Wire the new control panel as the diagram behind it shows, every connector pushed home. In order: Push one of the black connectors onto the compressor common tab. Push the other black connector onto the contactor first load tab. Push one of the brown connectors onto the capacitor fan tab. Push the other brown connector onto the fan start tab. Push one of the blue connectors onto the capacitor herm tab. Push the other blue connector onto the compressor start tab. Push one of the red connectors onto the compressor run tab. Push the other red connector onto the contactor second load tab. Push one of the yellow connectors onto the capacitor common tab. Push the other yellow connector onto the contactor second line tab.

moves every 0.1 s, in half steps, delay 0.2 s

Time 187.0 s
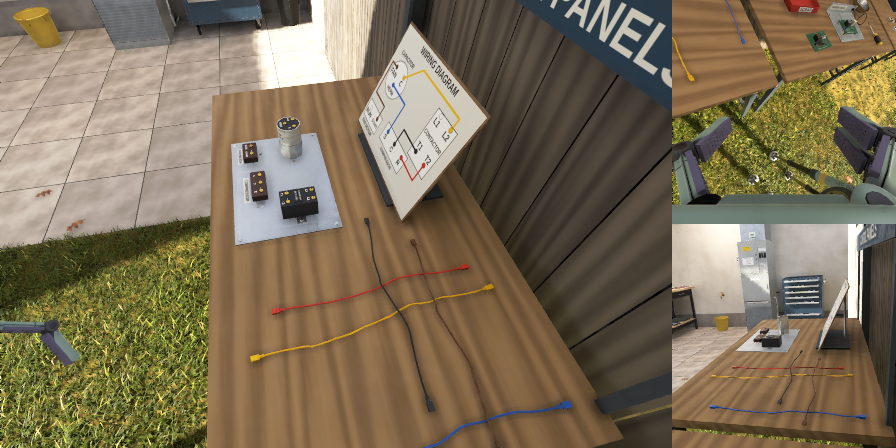C552 R418607268548574453476459412120e339634321

hold
B503502500
B510505500
B521511500
B531516500
B540521500
B547524500
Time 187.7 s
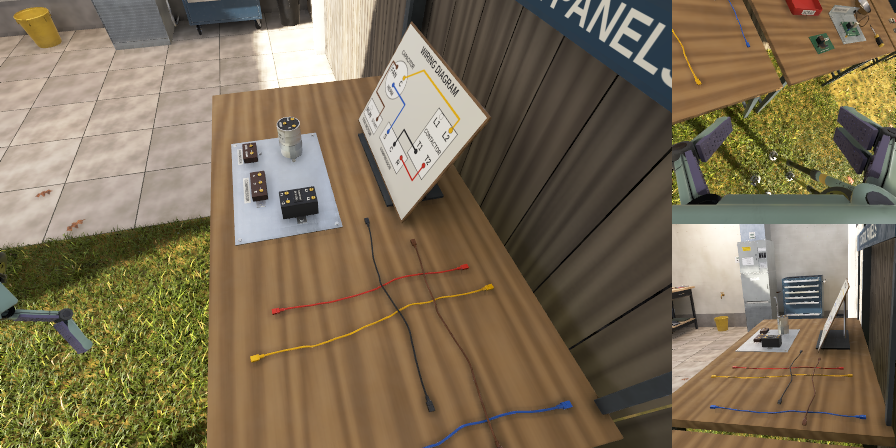C552 R424607275549574453476460412120e345634328

B552527499
B557530499
B558531500
B557530500
B554528500
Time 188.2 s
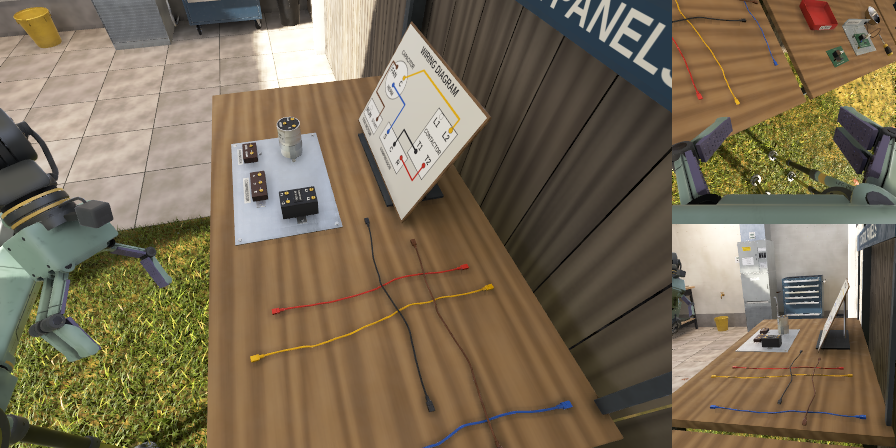C552 R444607301548574453476459412120e365634354

B550526500
B545523500
B536519499
B526514499
B518509500
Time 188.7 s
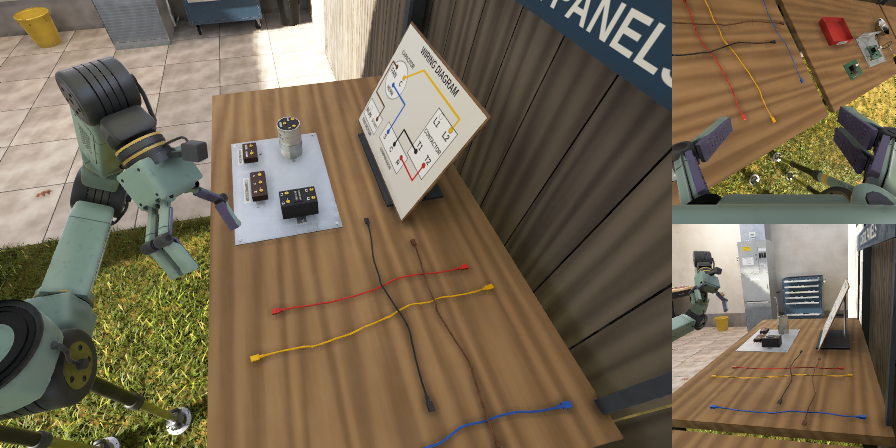C552 R462607324548574452475459412120e383634377

B508504500
hold
hold
hold
hold
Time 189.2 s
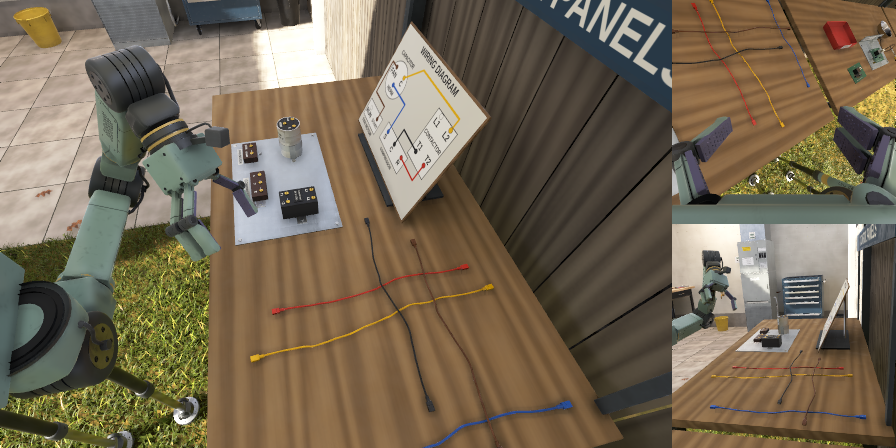C552 R465607327548574452475459412120e387634381

hold
hold
R517510489501492501460
R537520477503482503460
R559532463504468504460
R577540452504456507460
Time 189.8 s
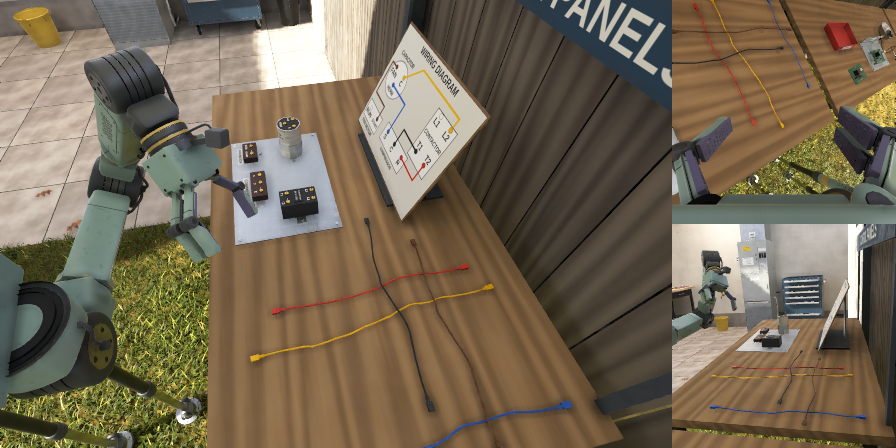C552 R468609326550574455479460411116e387632381

R584544448501446507460
R581544448497440506460
R579544451493438504460
R574542453489438506460e552396470
R576540454483436506460e590426474
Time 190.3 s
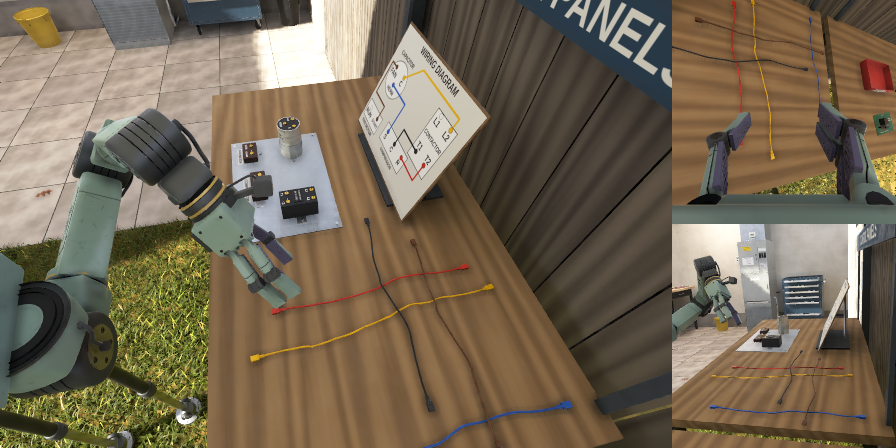C552 R488620313559579481524461411073e392608377

R576540454479436507468e627462479
R577542452475438509500e648492477
R579542454472438512500e657518471
R580542452470438516500e654532463
R583544450468438519500e637522449
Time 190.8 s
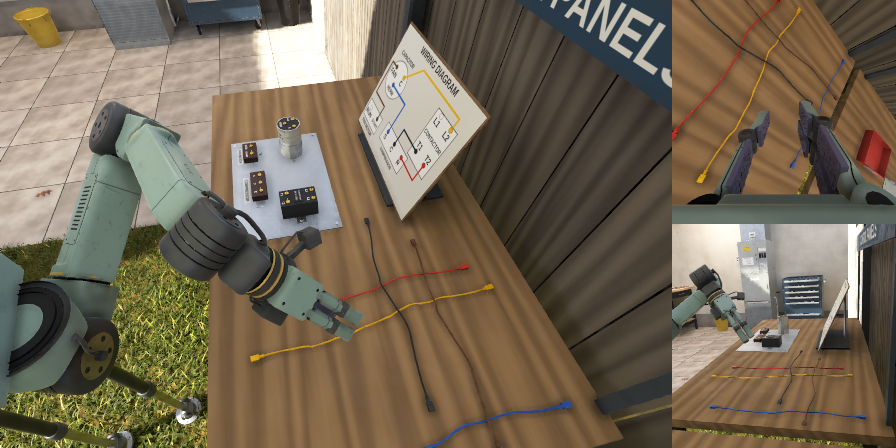C552 R507630302558582500567453442032e417598372

R589548447466438523500e617508438
R589548447468442524500e605508432
R582544451472452523500
R572538458478462520500
R553528468486474514500
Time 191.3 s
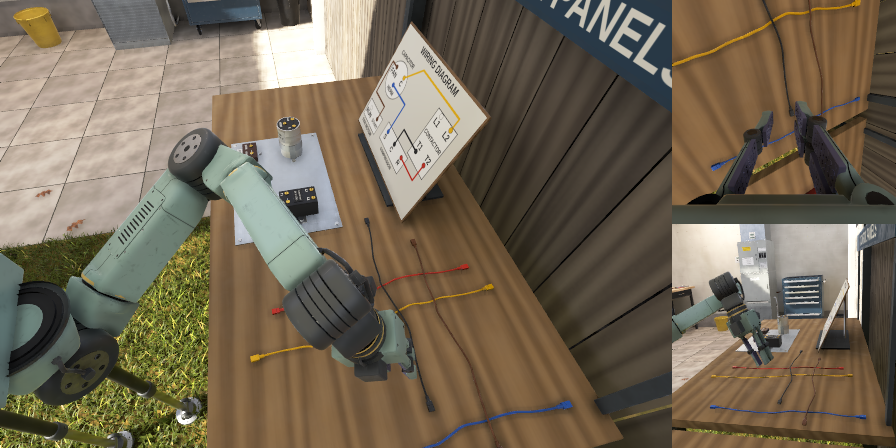C552 R532643287537593502593463507028e457603354

R534518480492486509500
R517506491
R506502497499498499500
R500500500
hold
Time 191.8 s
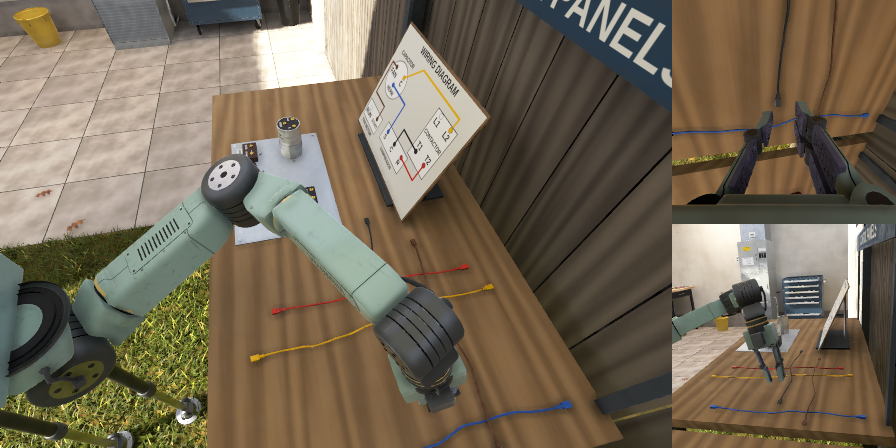C552 R543649281527596498593474526028e465606347

hold
hold
R504520501500500514500
R509540506502500530500
R511552506503502534500
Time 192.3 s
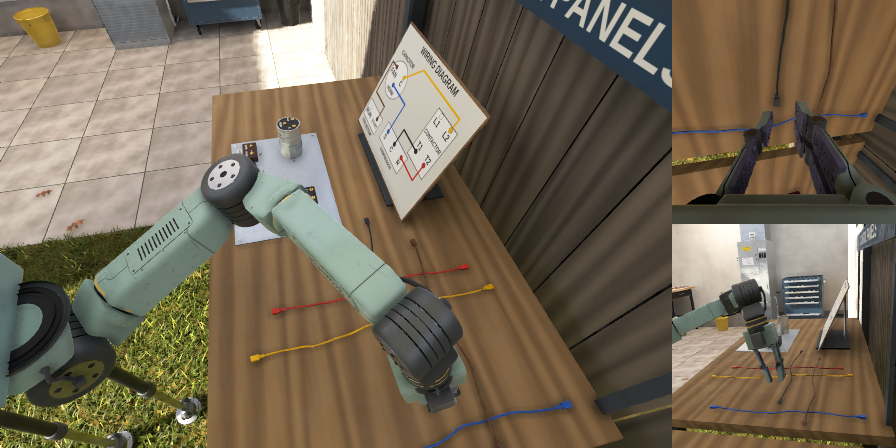C552 R543650282524597498594477526028e466607347

R509550506503502531500
R503538503502502521500
R501526501502500510500
R501518501501500504500
R501516501
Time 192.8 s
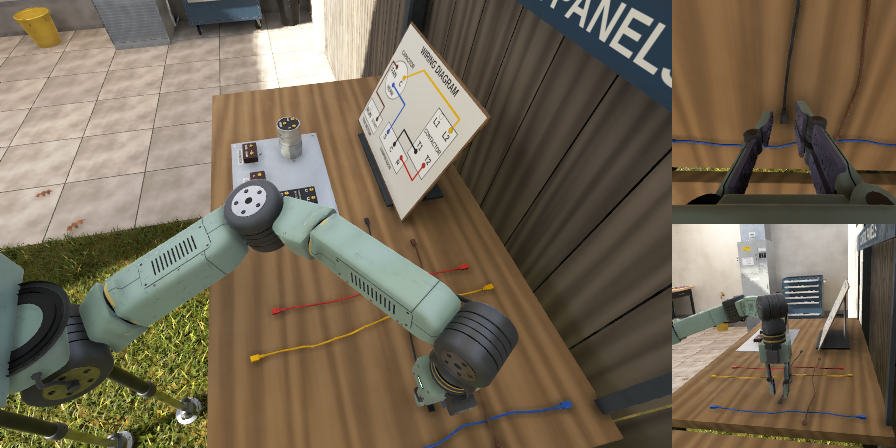C552 R544662283501600500597499525028e474612339

hold
R500502500
hold
hold
R500502500
R500504500
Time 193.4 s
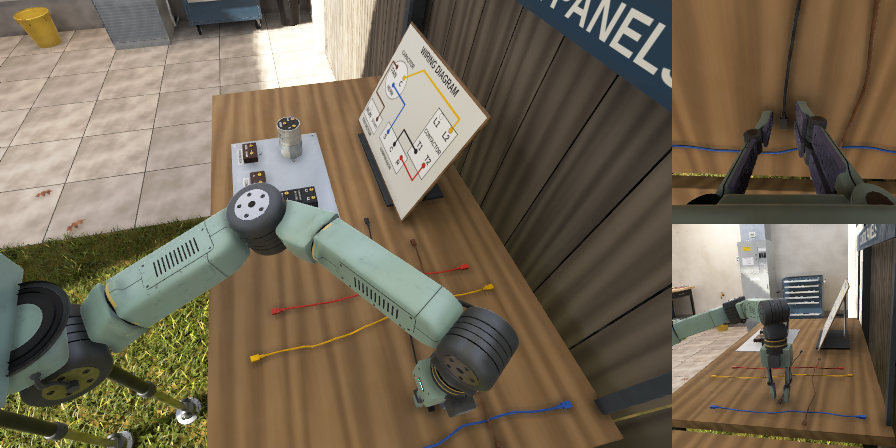C552 R545664283500600500597500525028e474613338

R500508500
R500508500
R500508500
R500508500
R500508500
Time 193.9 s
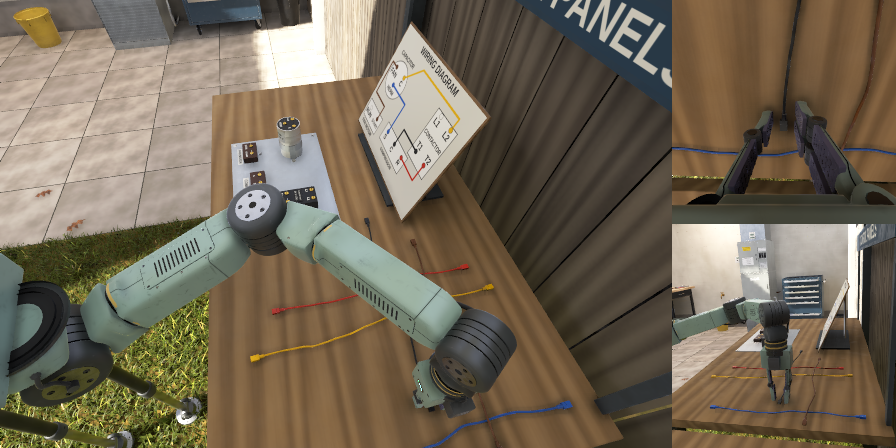C552 R545665283500600500597500525028e475614339

R500508500
R500500500
hold
hold
hold
hold
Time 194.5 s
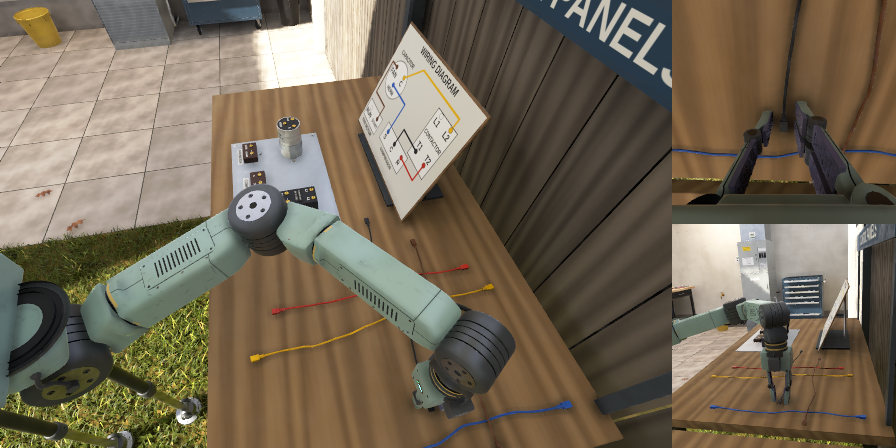C552 R545666283500600500597500525028e475614339

hold
R500502500
hold
hold
R500502500500500500472
hold
hold
R500500500
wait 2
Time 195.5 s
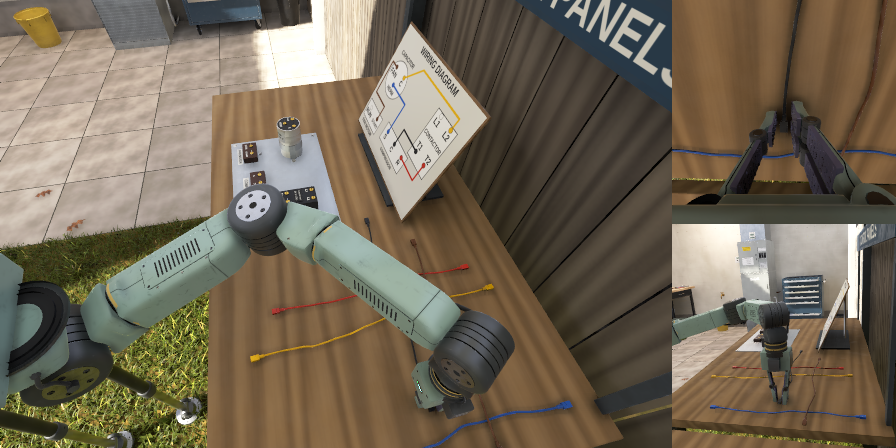C552 R545666283500600500597500525010e475614339

R500500500
hold
R499488501
R497466506
R489440517503504497500
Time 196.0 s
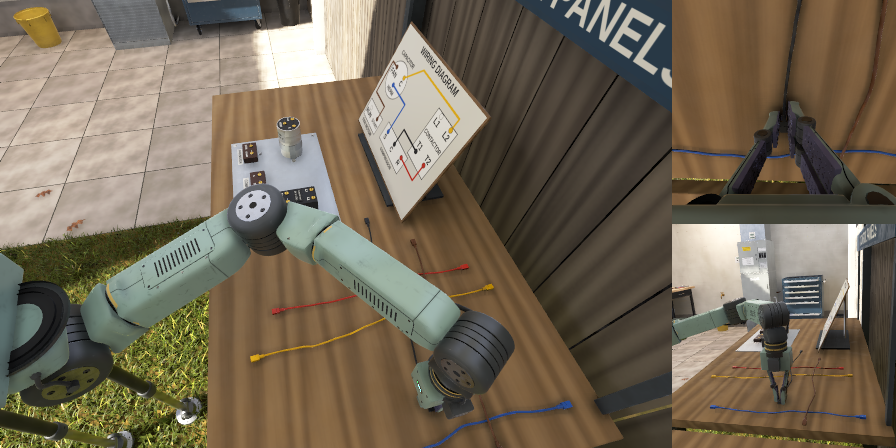C552 R544665283500600500597500525010e474614339

R475420534508512489500
R460424558513518481500
R444444583517524477500
R435468595521528476500e402476586
R432484601525532474500e389488587
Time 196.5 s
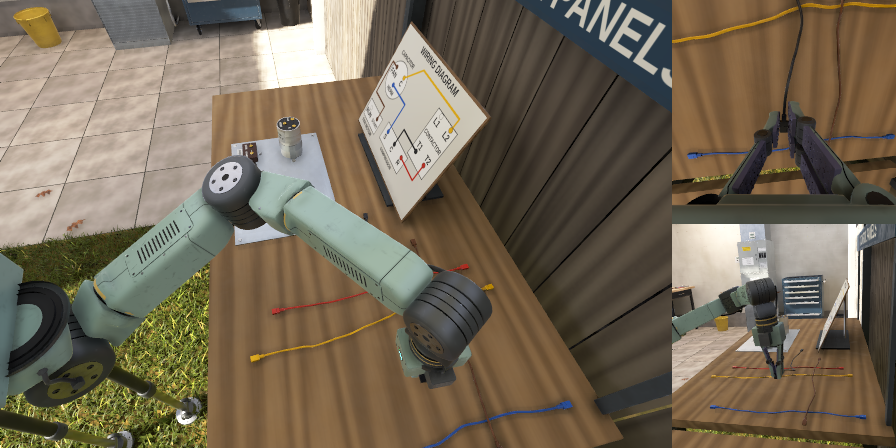C552 R538649293511599507598488514009e466605345

R430494603528534474500e381496582
R429496604529536476500e369506576
R430496603531536477500
R432496601532536481500
R430496600532536484500
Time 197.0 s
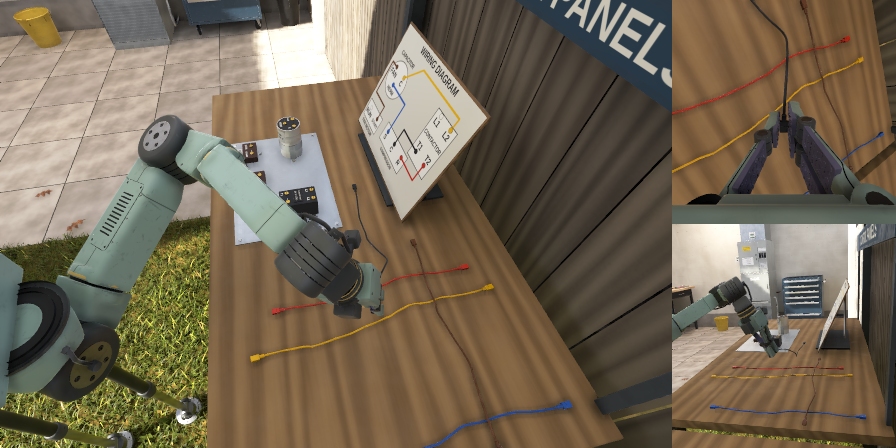C552 R517645323543587524589464473009e427603372

R430494603534536485500
R430494605532536487500
R432496604531534491500
R433496603530532495500
R435494601530532498500
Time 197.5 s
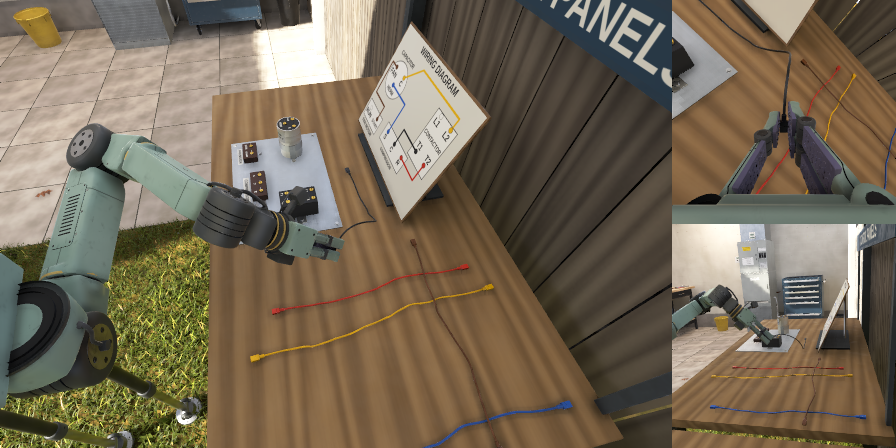C552 R499644348562573530571466438010e392613379

R433496603527532501500
R430498605524530501500
R432498604521530504500
R433500603518528507500
R435502604517526505500
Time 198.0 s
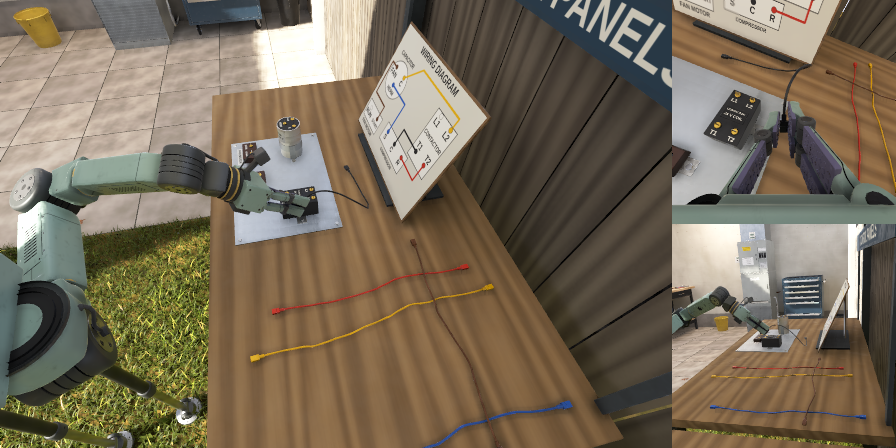C552 R481643376571565527548483414010e356633370

R433504603514526506500
R436512597511522508500
R444524588510518507500
R461534563507512504500
R476540538503506503500
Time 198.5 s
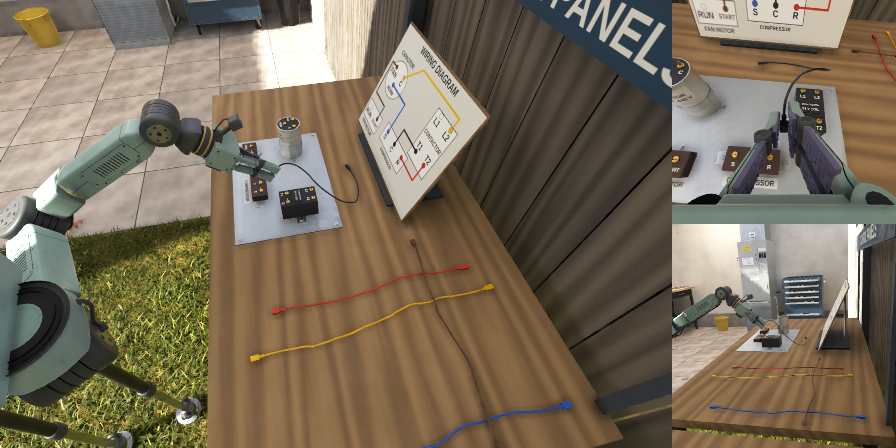C552 R461645406573566517525498403010e344647362

R489536517501504501500
R497524503501502501500
R500514500
hold
hold
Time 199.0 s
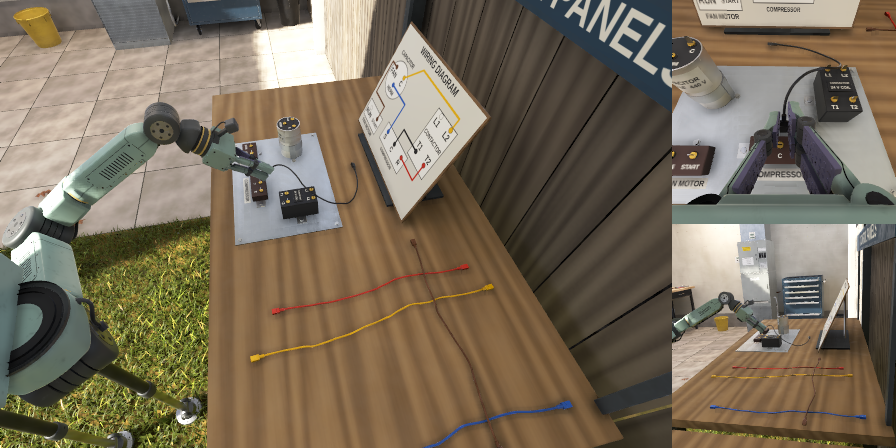C552 R458653411573567516522500402010e344652360

hold
R487508502
R476516505
R480516503
R493514501
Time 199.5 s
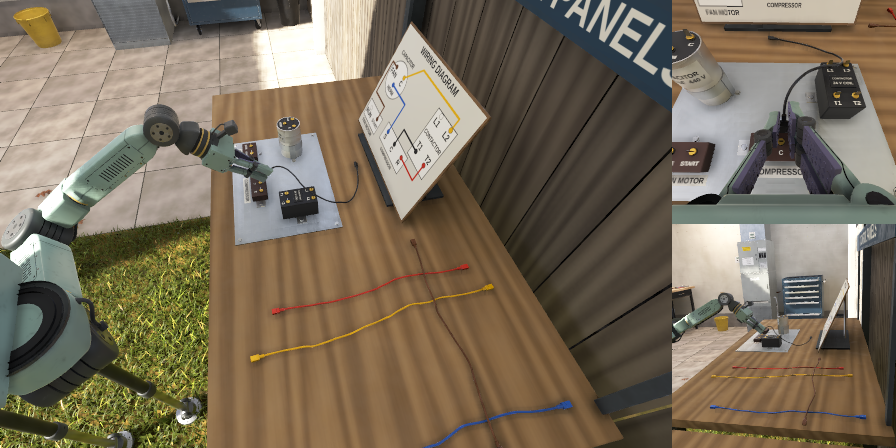C552 R455655412573567516522500402010e342654358

R500512500
R500508500500500503500
R499504499499500510500
R496502499496500518500
R493500499495500523500
